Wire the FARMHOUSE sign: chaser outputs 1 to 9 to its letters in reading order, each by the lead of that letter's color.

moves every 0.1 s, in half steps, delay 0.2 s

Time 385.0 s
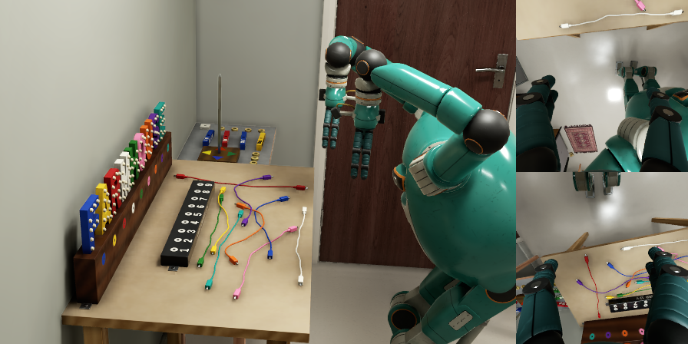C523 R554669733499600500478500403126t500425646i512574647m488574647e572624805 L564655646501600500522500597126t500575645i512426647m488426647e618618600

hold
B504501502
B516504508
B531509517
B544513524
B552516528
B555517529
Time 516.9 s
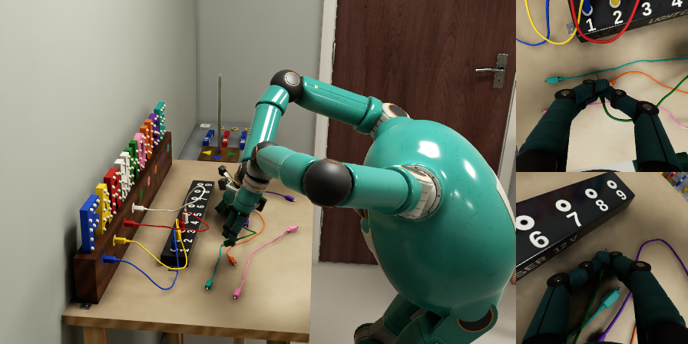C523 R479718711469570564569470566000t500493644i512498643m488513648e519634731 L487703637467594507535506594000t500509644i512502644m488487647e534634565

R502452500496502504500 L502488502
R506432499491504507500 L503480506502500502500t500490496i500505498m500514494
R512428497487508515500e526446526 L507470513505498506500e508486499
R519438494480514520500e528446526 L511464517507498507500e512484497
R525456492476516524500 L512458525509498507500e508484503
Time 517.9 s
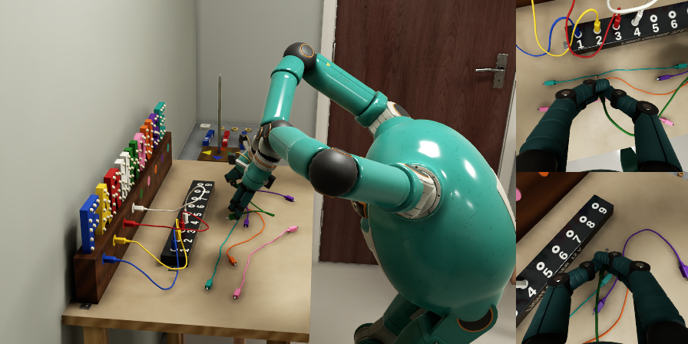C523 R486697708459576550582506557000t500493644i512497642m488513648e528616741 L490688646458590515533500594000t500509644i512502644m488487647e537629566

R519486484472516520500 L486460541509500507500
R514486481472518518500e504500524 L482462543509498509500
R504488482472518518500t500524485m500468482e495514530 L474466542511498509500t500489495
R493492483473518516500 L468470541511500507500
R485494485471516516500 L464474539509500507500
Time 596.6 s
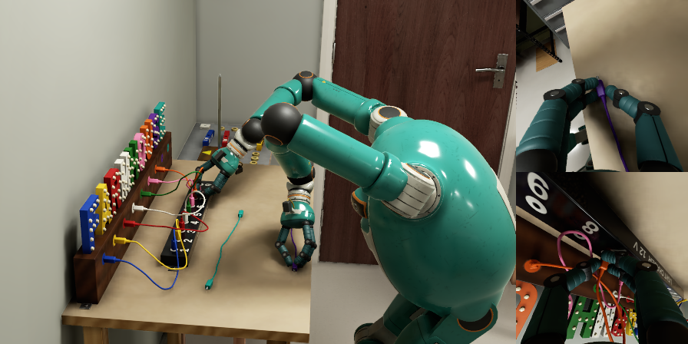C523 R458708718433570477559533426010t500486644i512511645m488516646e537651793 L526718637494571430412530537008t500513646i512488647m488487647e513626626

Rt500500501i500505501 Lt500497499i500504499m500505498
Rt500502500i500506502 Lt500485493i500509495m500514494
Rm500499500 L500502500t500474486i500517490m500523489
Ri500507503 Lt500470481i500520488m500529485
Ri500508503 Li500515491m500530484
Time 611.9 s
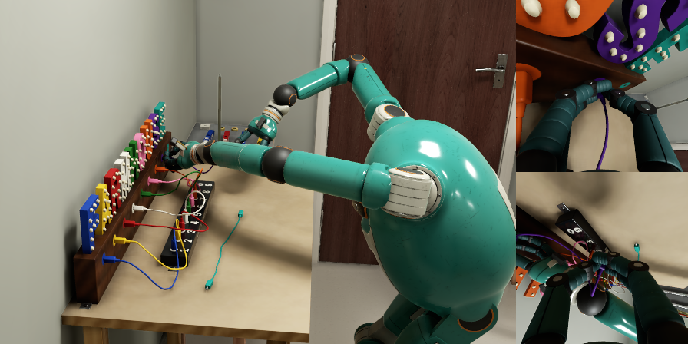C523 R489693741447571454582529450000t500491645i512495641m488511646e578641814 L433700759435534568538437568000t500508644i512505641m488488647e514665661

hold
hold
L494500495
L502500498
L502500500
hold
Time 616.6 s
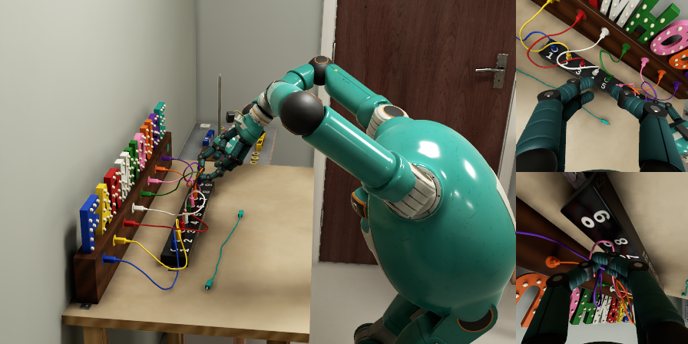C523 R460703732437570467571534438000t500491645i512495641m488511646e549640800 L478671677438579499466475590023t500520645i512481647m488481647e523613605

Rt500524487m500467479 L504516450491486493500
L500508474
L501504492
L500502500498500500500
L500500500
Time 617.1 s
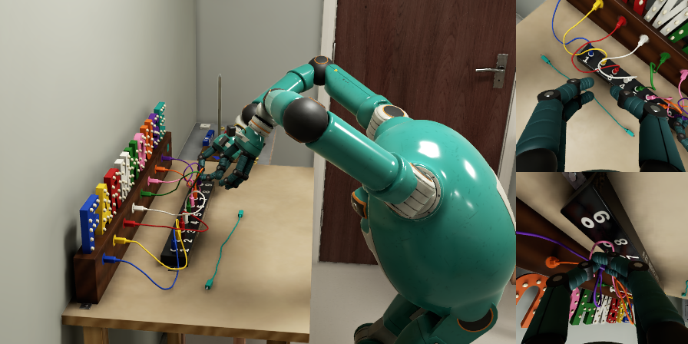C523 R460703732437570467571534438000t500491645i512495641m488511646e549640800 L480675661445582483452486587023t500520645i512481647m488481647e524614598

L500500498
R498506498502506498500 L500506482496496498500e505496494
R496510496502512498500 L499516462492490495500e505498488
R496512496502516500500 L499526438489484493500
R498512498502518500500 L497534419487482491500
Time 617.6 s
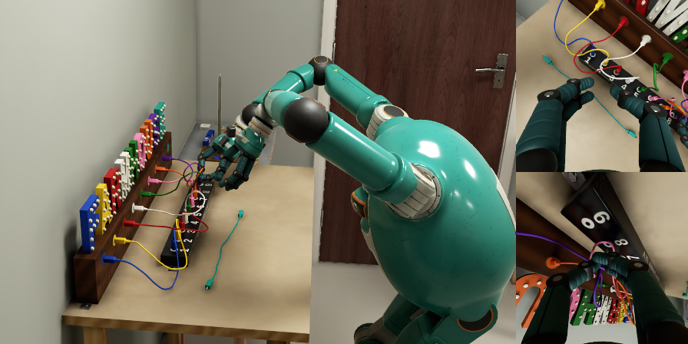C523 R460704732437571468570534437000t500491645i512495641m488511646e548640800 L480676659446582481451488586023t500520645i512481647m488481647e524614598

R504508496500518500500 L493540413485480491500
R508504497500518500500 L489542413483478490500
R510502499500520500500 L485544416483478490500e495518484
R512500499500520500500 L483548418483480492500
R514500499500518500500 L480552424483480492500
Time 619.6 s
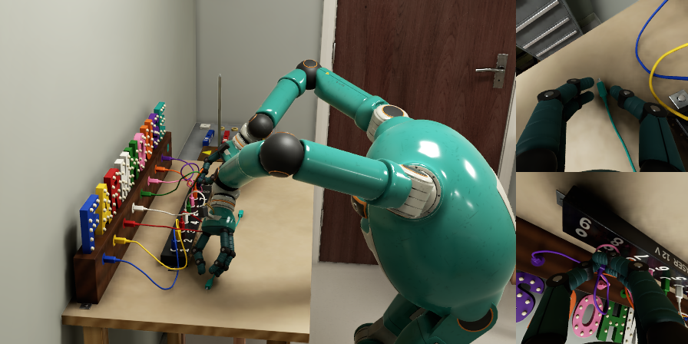C523 R461706730429571498537534413000t500491645i512495641m488511646e539641793 L474714615485571431418530549023t500520645i512481647m488481647e513634599

R494506497 L502516498
R496508500 L500508500
R500512500 L502506500500500500500
R502518500
R502522502
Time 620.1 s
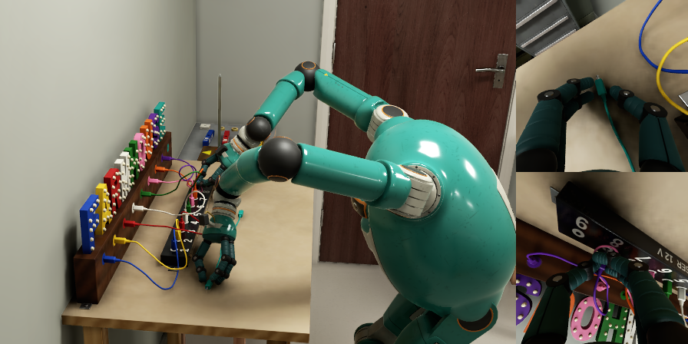C523 R459707730429570497537534413000t500491645i512495641m488510646e538642792 L475718615484571431418529549022t500520645i512481647m488481647e512636599

Lt500501501
R498520502
Re495500494
hold
L498506500
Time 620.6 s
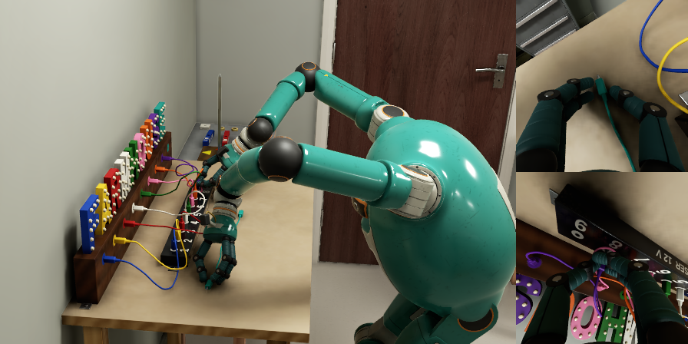C523 R460707730428569497536534413000t500490645i512495641m488510646e538643792 L475718615484571431418529549022t500520645i512481647m488481647e512636599

R498518502
R498512502 Lt500502501
R498504502m500468481
R498496502
R498488500
R502482500 Lt500504502
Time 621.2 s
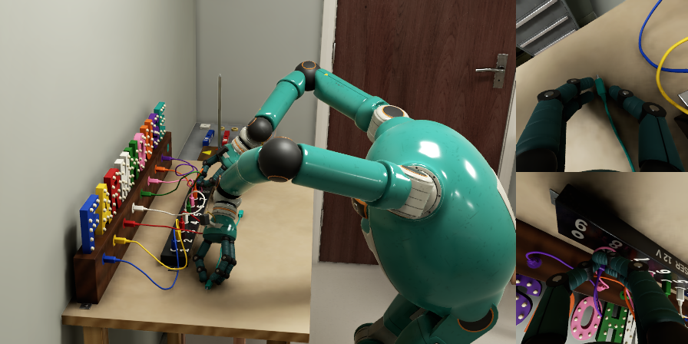C523 R460707730428570497537534413000t500490645i512495641m488510646e538642792 L475718615484571431418529549021t500519645i512481647m488481647e512636599

R506482503
Lt500505502
hold
Lt500505501
Lt500506501
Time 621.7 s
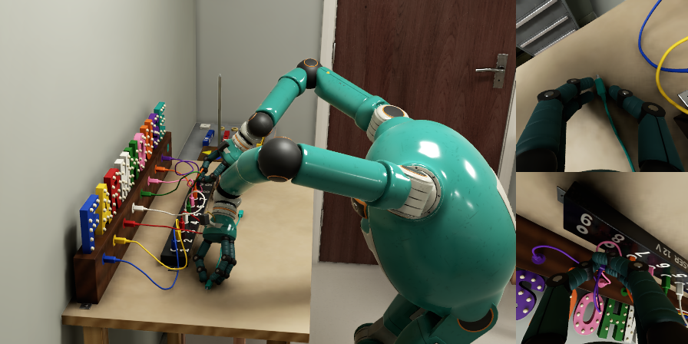C523 R460704730429570498537534413000t500491645i512495641m488511646e539640792 L475718615484571431418529549021t500519646i512481647m488481647e512636599

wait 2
R502506500 L498502496t500497501i500505500m500506500
R504510500500500498500
R502512500 L498502496t500496500i500505500m500506500
R496510498 L500502496t500494500i500505500m500506500
R494508497 L500502498t500495500i500505500m500506500
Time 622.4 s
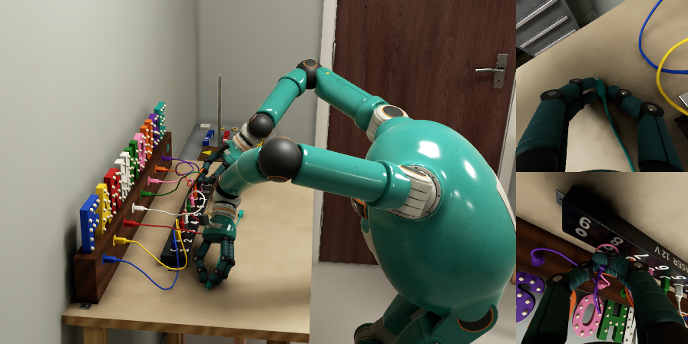C523 R461705730429571498537534413000t500491645i512495641m488511646e539641792 L475718615484571431418529549015t500516646i512484647m488485647e512636598

R492506497 Lt500495500i500505500m500506500
R496508500 Lt500501500i500506500m500501499
R500510500 Li500506500
R502514500 Lt500497499i500501500m500504499
R502518502 Lt500485494i500508496m500513496
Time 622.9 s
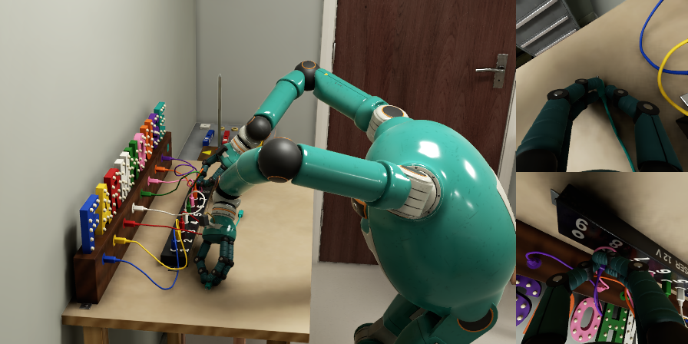C523 R460707730429571498537534413000t500491645i512495641m488510646e538642792 L475718614484571431418530549006t500513646i512492647m488488648e512636598

Lt500474487i500516491m500521491
R500512500 Lt500469480i500521487m500528484
Lt500473483i500515491m500531483
Li500513492m500533482
R500512502 Lt500476485
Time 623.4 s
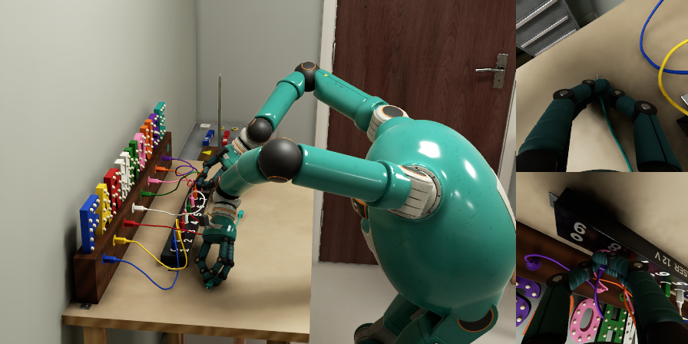C523 R460708730429570498537534413000t500490645i512495641m488510646e538643792 L475718614484571431418530549000t500507643i512502642m488487648e512636598

R500518502
R500524502
R498524502
R498524502t500529481m500474487
R500524502
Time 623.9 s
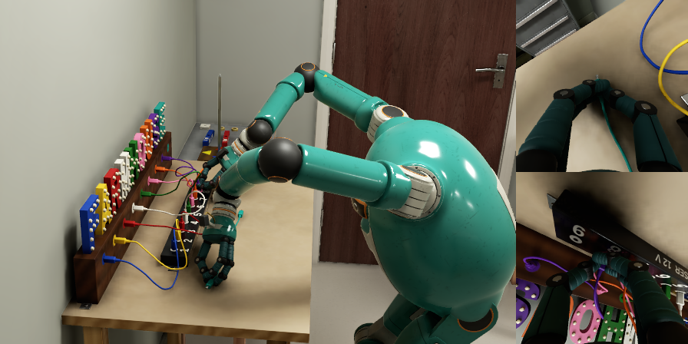C523 R460709730429570497537534413000t500490645i512495641m488510646e538643792 L475718614484571431418530549000t500507643i512503642m488487648e512636598

R504522502
Lt500476486m500534481
R502520502
hold
R500520500
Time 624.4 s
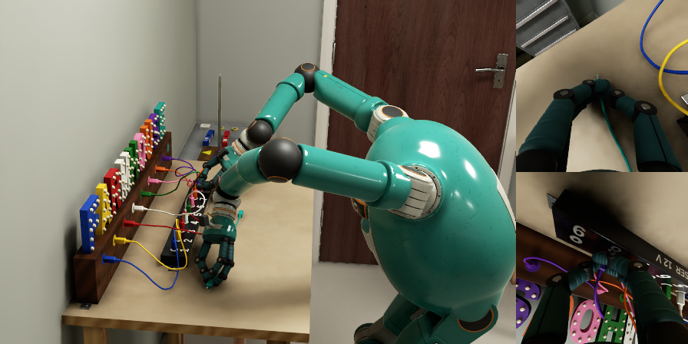C523 R460709730428570497536534413000t500491644i512495641m488511646e538644792 L475718614484571431418530549000t500507643i512503642m488487648e512637598

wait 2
R500508500
R500498500
R500496500
hold
R500498498 Lt500476486m500535480
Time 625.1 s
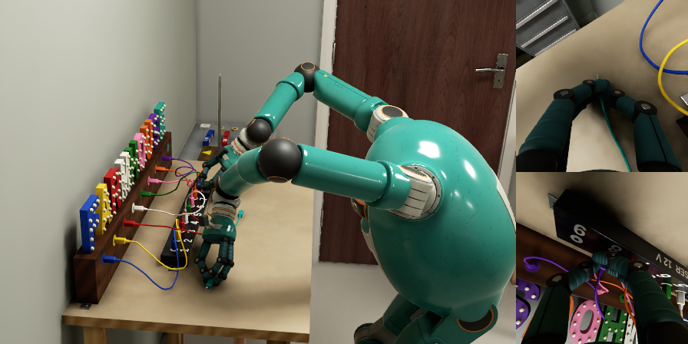C523 R460709730429571497537534413000t500492644i512495641m488512647e538643792 L475718614485571431418530549000t500507644i512503641m488487648e512637598

hold
Rt500521488i500493496m500478491
Rt500508497i500497499m500492498
R500500500t500499500i500501500m500501500
Rt500498500i500502500m500502500
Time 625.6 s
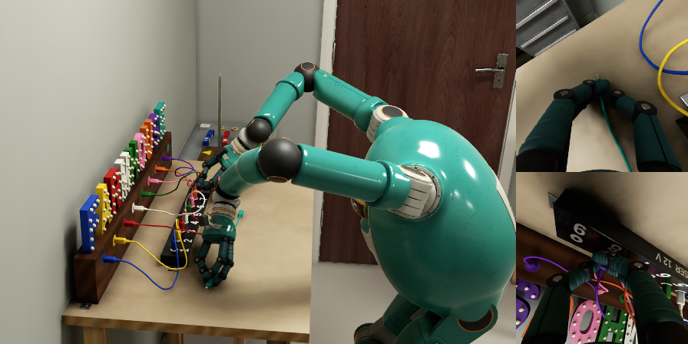C523 R460709730430571497537534413000t500491644i512495641m488512647e538643792 L475718614484571431418530549000t500507644i512503641m488487648e512636598

Rt500497499i500503499m500503499
R502502500t500496499i500504500m500503499
R502502498t500493500i500516503m500507499e498494496 Lt500477487m500535479
R502502498t500493501i500518505m500505500
Ri500516504m500502500
Rt500497501i500510503
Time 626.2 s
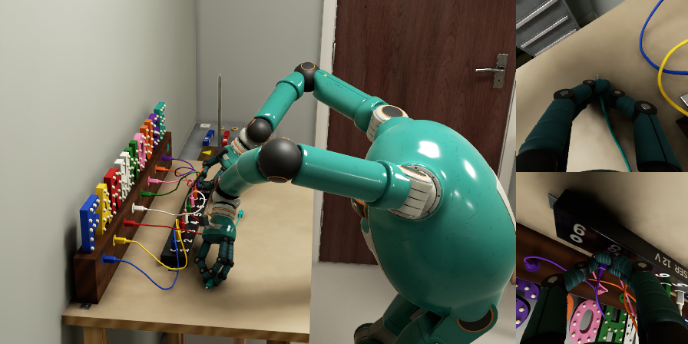C523 R460709730430571498537534413007t500486644i512501642m488517647e538643792 L475718614484571431418530549000t500507644i512503641m488487648e512636598

hold
R502500498i500505502 L502500500
R508492499i500506502 L508494499
R516482499i500507502 L518484498
R528462502i500504501 L534470499500504500500
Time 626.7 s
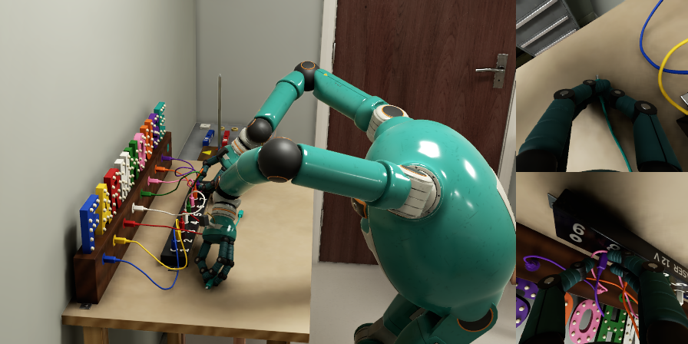C523 R460708729430571498537534413020t500480645i512516646m488519647e538642791 L475718614484571431418530549000t500507644i512503641m488487648e512636598

R540446501502500500500i500501500 L546460500502508498500
R546442498508498497500i500499500 L542462502504514496500
R543448494517494493500i500498500 L530474505506520495500
R531466489525490488500 L517484508506526495500t500477487m500536478
R519484484531488485500e481464462 L511490511506526495500
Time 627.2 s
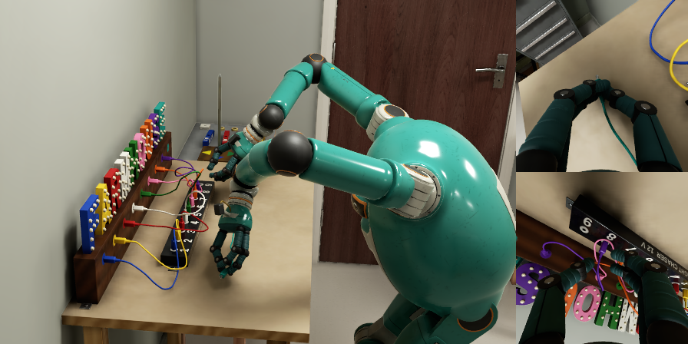C523 R470696729430572500538537415022t500480645i512520647m488519647e543637794 L484710614480573434423530556000t500507644i512503641m488487648e517630593

R514498479533488485500 L507492513506526495500
R512502475533488485500 L507492513506526497500e517484483
R510506475532486483500 L507494513504528496500
R510506477532486481500 L507494513504528496500
R510508477530486479500 L507494513504528498500
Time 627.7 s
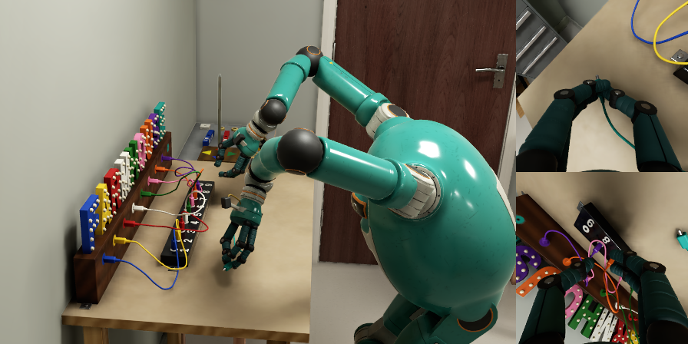C523 R475694724440578514553553434022t500480645i512519647m488519647e538629785 L487708617468577445440528575000t500507644i512503641m488488648e521627586

R508506475530486479500 L507492513504528498500
R508506477528486478500 L507492513502526498500
R510506477526484478500 L507492513502526500500t500478488m500536477
R510506477526484476500 L507494513502528500500
R510506477526484476500 L507494513502528500500
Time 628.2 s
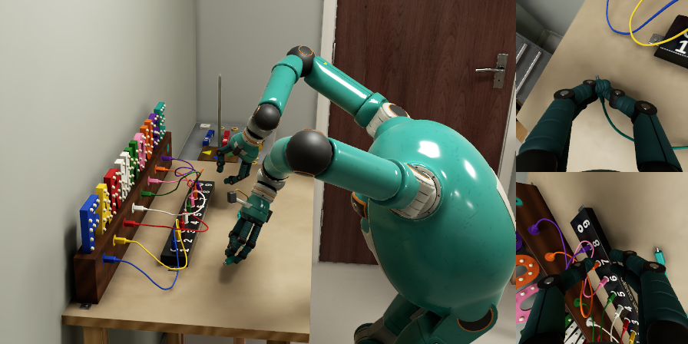C523 R478696719453583529571556457022t500480645i512519647m488519647e531625770 L488706621457580457462527589000t500507644i512503641m488488648e525625581

R510506477526484476500e483494442 L507494513502528500500
R510506477524486474500 L507492513502528502500
R510506477522486474500 L507492511502528504500
R510508477521484472500 L505494508500526504500
R508506477521484472500 L503496506500522502500
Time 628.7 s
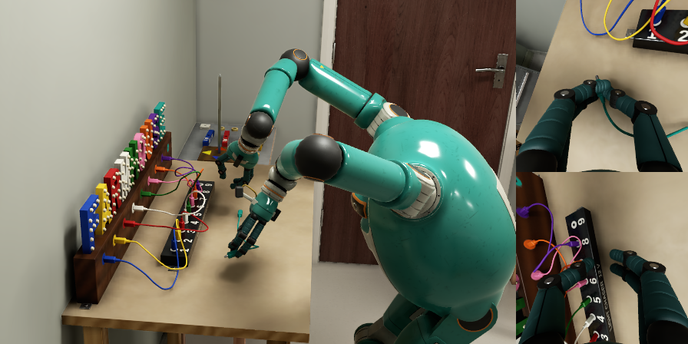C523 R481697713467584544587544481022t500480645i512519647m488519647e525624755 L490704625446579472486525596000t500508644i512504641m488488648e530625575

R508506477521486472500 L504498504500516502500
R510508475519486469500
R510508477519484469500 L500500500500502500500
R508508479517484469500e495510445
R508508479517486467500e499506440
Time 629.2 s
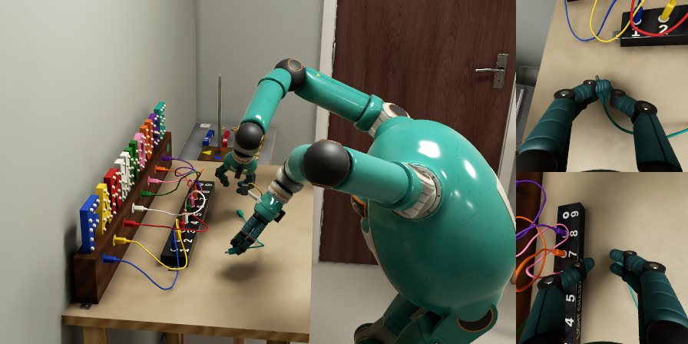C523 R484699706483581556598520500022t500480645i512519647m488519647e521628742 L491703626441578480500525597000t500508644i512504641m488488648e533627571

R508512479515488467500e501508440
R508522483513488467500e501514442
R503536490513486467500e496532449 L500502500e502494502
R501544494511488467500e494540455
R500540498508490473500e497532464
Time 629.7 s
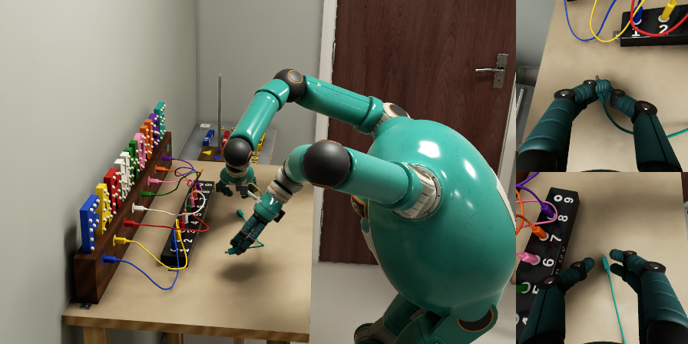C523 R487704702499575566598489514022t500480645i512519647m488519647e521632726 L491703626441579480500525597000t500508644i512504641m488488648e533627570

R498526498506494480500e500524474
R500514500503496490500
R500504500
hold
hold
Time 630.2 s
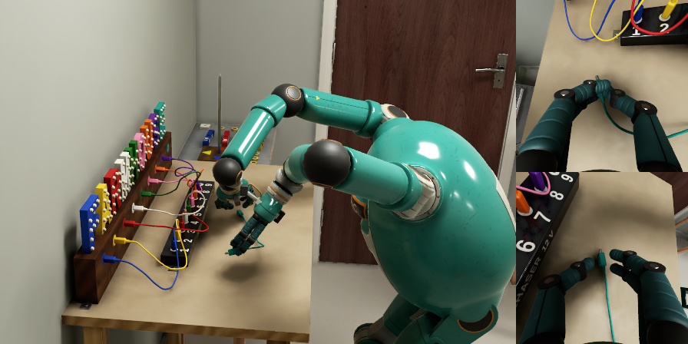C523 R487711701508570571593470519022t500480645i512519647m488519647e520640717 L491703626441579480500525597000t500508644i512504641m488488648e534626571

Lt500478488m500536476
hold
R500500500500496500500
R502500502498490500500
R506500505498484500500
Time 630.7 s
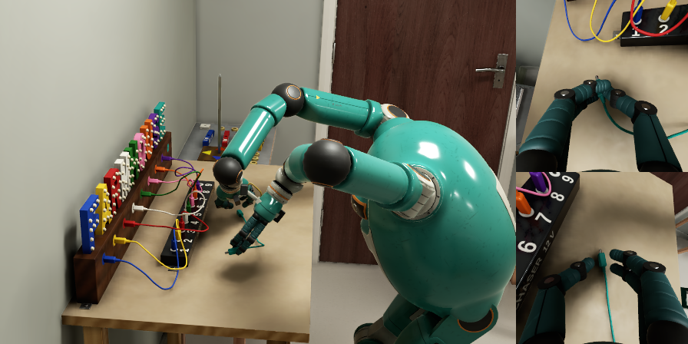C523 R487711701508571570593470520022t500480645i512519647m488519647e520640718 L491703626441578480500525597000t500508645i512504641m488488647e534626571

R509502507498476500500
R511504507498470500500
R511510507500470500500
R507518507500470500500e503484508
R506526505500470500500e502490502
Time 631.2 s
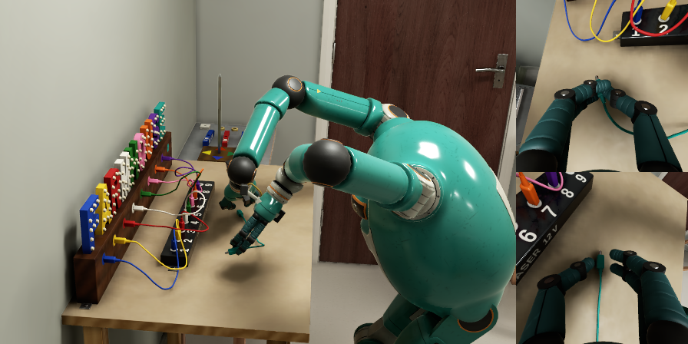C523 R489712703493572570587471539022t500480645i512519647m488519647e520635722 L491703626441578480500525597000t500508645i512504641m488489647e534626571

R504526502502472500500
R504524502502478498500
R500514500500486500500
R500508500
R500504500
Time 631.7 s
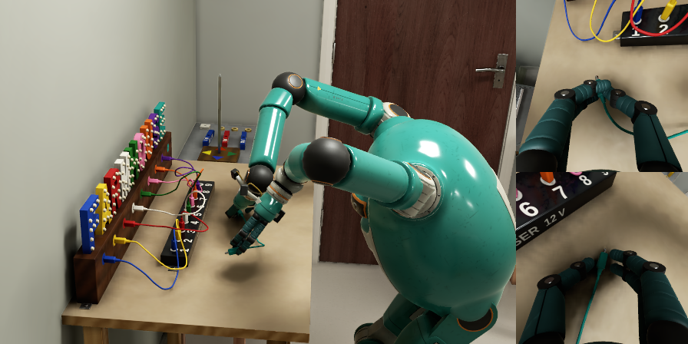C523 R489718703477571567576470558022t500480645i512519647m488519647e520633723 L491703626441579480500525597000t500508645i512504641m488489647e533626571

R500504500
Rt500499501
Rt500498501
hold
Rt500504501i500494500m500495500
R500502502
R500502504t500505500i500494500m500495500
Rt500506500i500494500m500495500
Rt500505500i500494500m500495500
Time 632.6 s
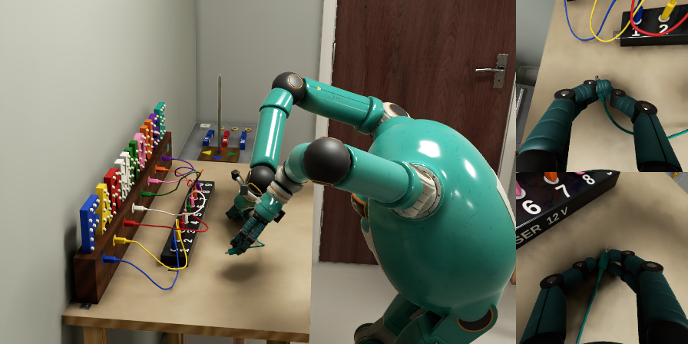C523 R489718703475571566575471559014t500484646i512515647m488516647e520633723 L491703626441578480500525597000t500508645i512504641m488489647e533626571

Rt500505500i500494500m500495500
Rt500500499i500494499m500499499
Rt500512494i500491495m500490495
Rt500523487i500484491m500481491
Rt500530481i500480488m500474487
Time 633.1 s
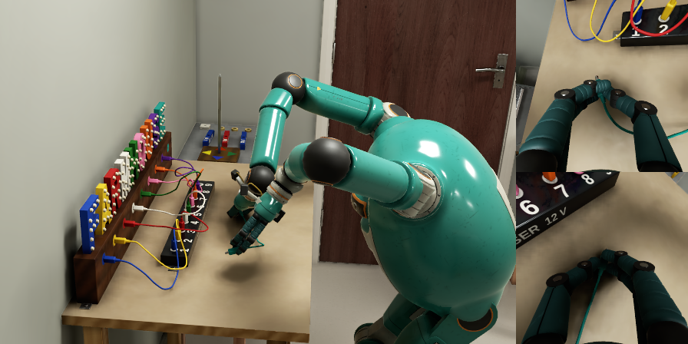C523 R489718704476571566575470559004t500489646i512507647m488513648e520633724 L491703626441578480500525597000t500508645i512504641m488489647e534626571

Rt500527483i500485491m500472486
Rt500525484m500471485
R500496500t500524485 L500498500
R500480500 L500494500
R500458500 L500488500
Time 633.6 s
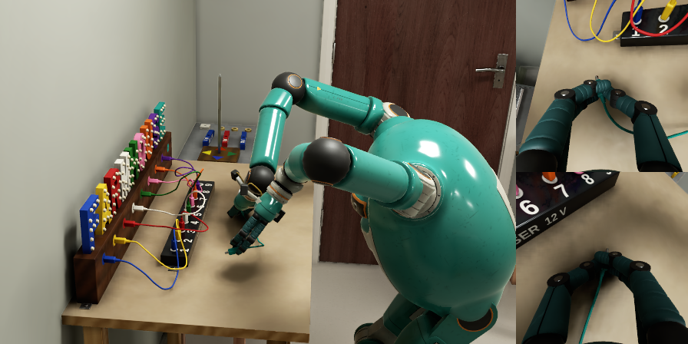C523 R489718704476571566575470559000t500494643i512498642m488514647e520633724 L491703626441578480500525597000t500508645i512504641m488489647e534626571

R500426500e519454512 L500478500
R500410500e525444512 L500472500
R500420498 L500476500
R500448500 L500484500
R500478502 L500494500t500478489m500537476
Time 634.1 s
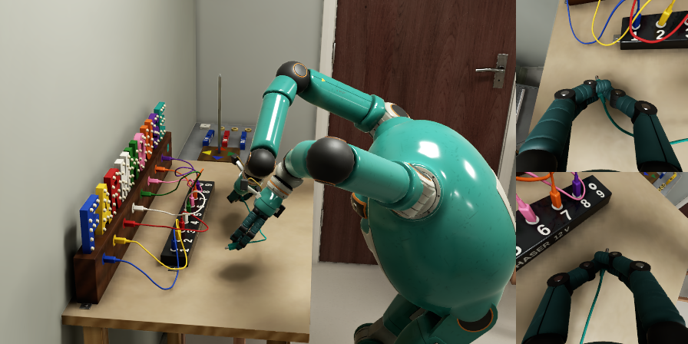C523 R489704704476571566575470559000t500494643i512498642m488514647e524625726 L491699626441579480500525597000t500508645i512504641m488489647e536625570

R500492500m500470484
hold
hold
B500499500
B501496500
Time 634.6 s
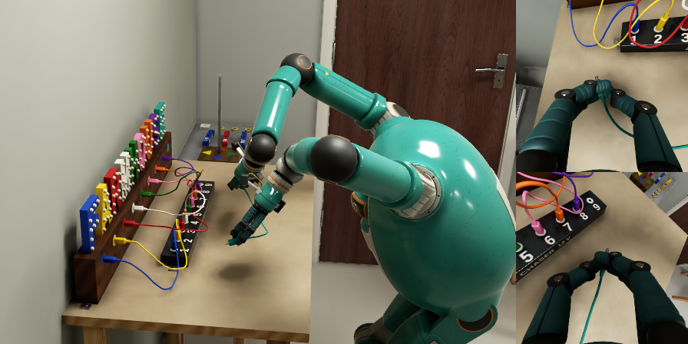C523 R489697704476571566575470559000t500494643i512498642m488514647e526621728 L491697626441578480500525597000t500509645i512505641m488489647e537624569

B501490500
Rt500523486m500470483 B502483500
B503477500
B504472500
B505468500
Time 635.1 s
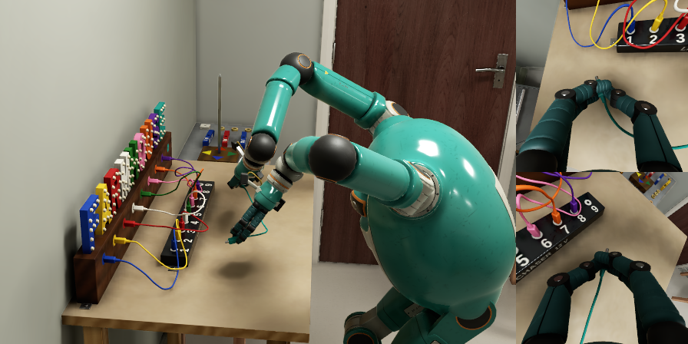C523 R489697707476571567575470559000t500494643i512498642m488514647e525621731 L491697630441579480500525597000t500509645i512505641m488489647e536624573

B505466500
B505465500
L500500500 B504466500
B504468500
B504471500
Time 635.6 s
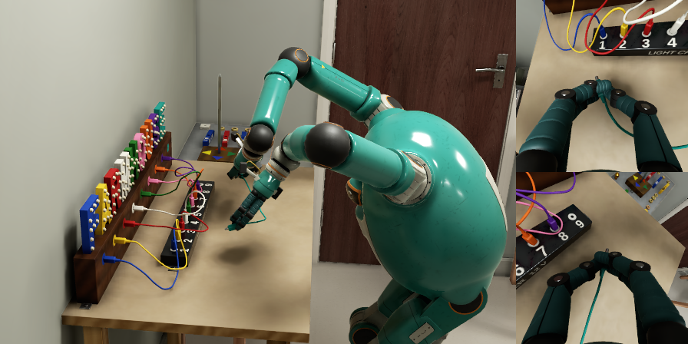C523 R488697725476571566575470559000t500494643i512498642m488514647e524621749 L490697647441578480500525597000t500509645i512505641m488489647e535624591

B503476500
B502482500
B502489500
Rt500523487m500469483 B501495500
hold
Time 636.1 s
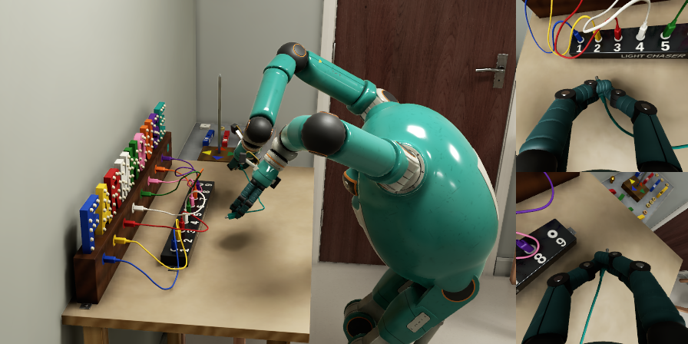C523 R487697740476571566575470559000t500494643i512498642m488514647e524621763 L489697662441578480500525597000t500509645i512505641m488489647e535624605

hold
hold
hold
hold
L500488500
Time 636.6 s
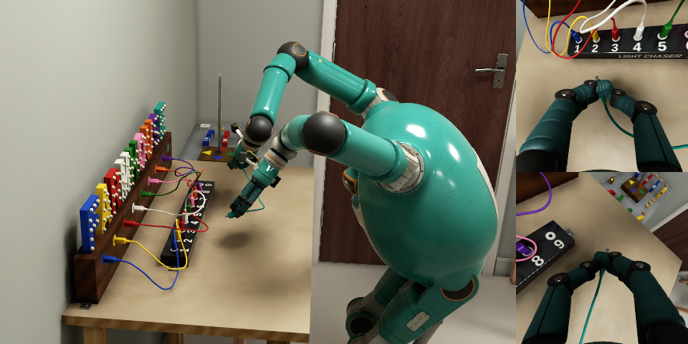C523 R487697740476571566575470559000t500493644i512498642m488513647e524621764 L489697663441578480500525597000t500509645i512505641m488489647e535624606

R500498500 L500472500
R502494500496500502500m500468482 L497448506502500500500e515496489
R502490502492502505500 L495428514504502500500e513502487
R503488508483504509500 L490414527506504503500e506496497
R505488512477504512500 L482408545508504505500e493488515
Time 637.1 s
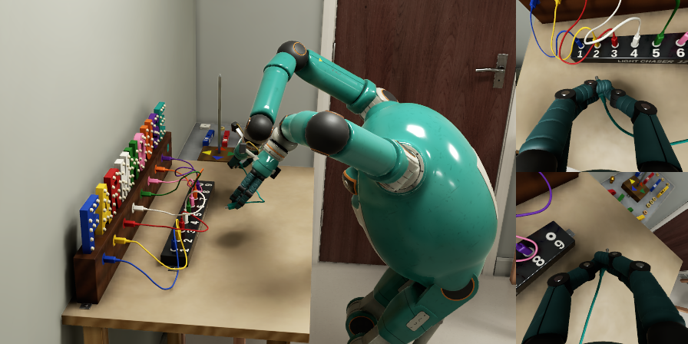C523 R487696740475572565575472559000t500493644i512498642m488513647e524621765 L488689664441579481500524597000t500509645i512505641m488489647e537623605

R507488517473506512500 L477414562510504505500e481482531
R507486517473508512500 L474428574512506503500
R507486517473508512500 L471452580512506505500
R508486519471506512500 L469474582512506505500
R508488521471508510500 L469488582512506505500
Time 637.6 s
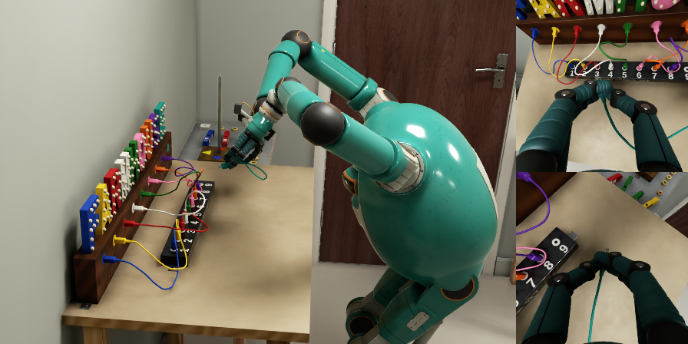C523 R489693744470582550581494559000t500493644i512498642m488513647e527615778 L483667679438578490504515599000t500509645i512505641m488489647e534620610

R508488521471508508500 L469490582512506505500e469488554
R508490519471508508500 L469494580512506505500e473490554
R508490519471508508500 L469496580512508505500
R510494521471510508500 L469502580512508503500
R508492521471510506500t500522488m500468481e532504567 L469502580512506503500
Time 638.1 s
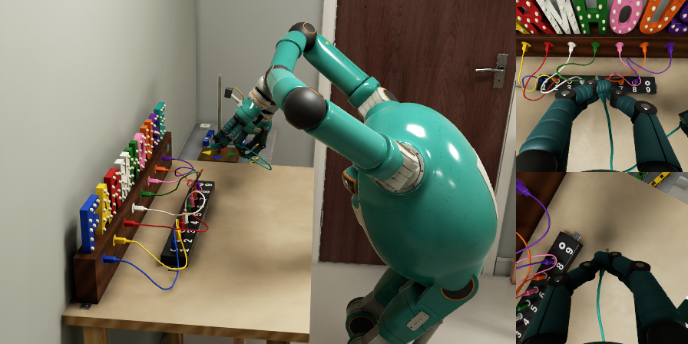C523 R491690748465589528584516552000t500493644i512498642m488513647e533613797 L474664701435576502509505599000t500509645i512505641m488489647e525616625

R508494521472510504500e535506565 L469504582512506505500
R508494521470510503500 L471506582512506505500
R508498521470510503500 L471510580512506505500
R508498521470508503500 L469512580512506505500
R508498521470508501500 L469516580512508503500e481516555
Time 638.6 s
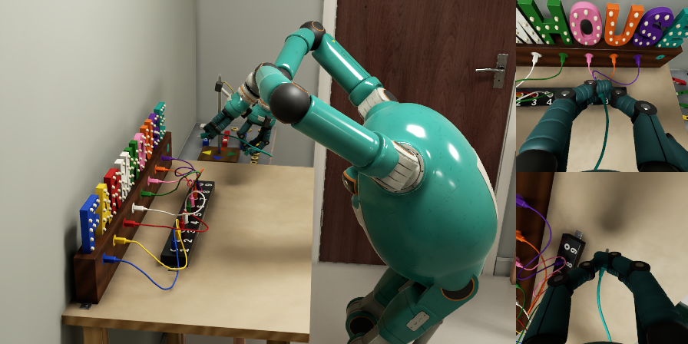C523 R493688753463592506587533537000t500493644i512497642m488513647e541615815 L466665723433573513515495599000t500509645i512505641m488489647e518618640

R508498521472508500500 L469518578512508503500
R510500521472510500500 L471520578512506505500
R508502521470510499500 L471522578512506505500
R508504521468508497500 L471524578512506503500
R508504521470508497500 L469526578512506503500
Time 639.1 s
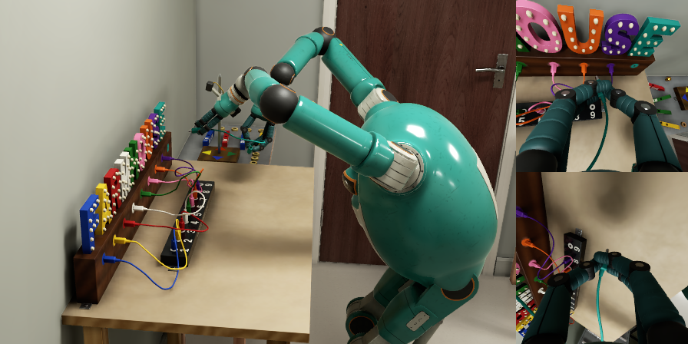C523 R495688759461591484589541520000t500493644i512497642m488513647e552623832 L458670745432569525521486597000t500509645i512505641m488489647e512623656

R508506521470508497500 L469530578512508505500
R508506521470508495500 L471532576512508505500
R508508521470508493500 L471536576512506503500
R508510519470508493500 L472540574512506503500e499542560
R507512517470506493500 L472550564512506503500e500544552
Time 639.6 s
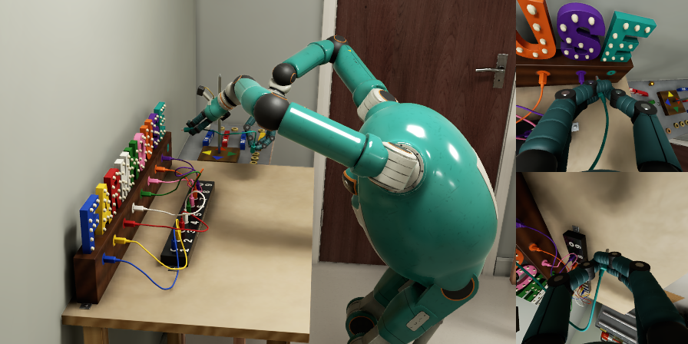C523 R497689764462585462591541501000t500493644i512497642m488513647e564632844 L450677766432564536527476593000t500509645i512505641m488489647e509634672

R505512514471506491500 L474560550512508503500
R503514510471506491500 L477568532512508503500
R499514506471506491500 L480566518512506503500
R500510504477504492500 L487550507510504503500
R500506502484504495500 L492530501506504503500
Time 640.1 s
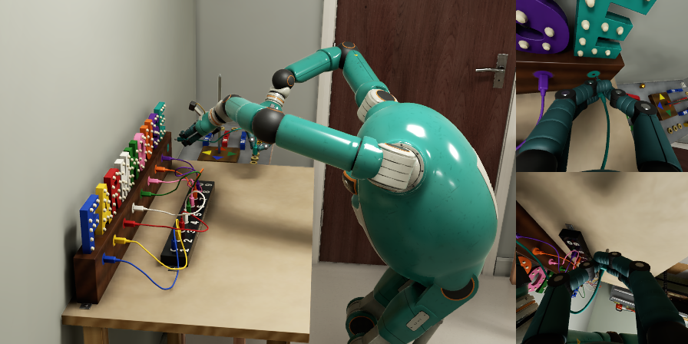C523 R499692767465574443593533485000t500493644i512497642m488513647e575638849 L443693780433558546533467589000t500509645i512505641m488489647e508647684

R500502500490502497500 L498512498
R500502500 L500504498
R500500500500500500500 L500500500502500500500
hold
Ri500488493m500468481
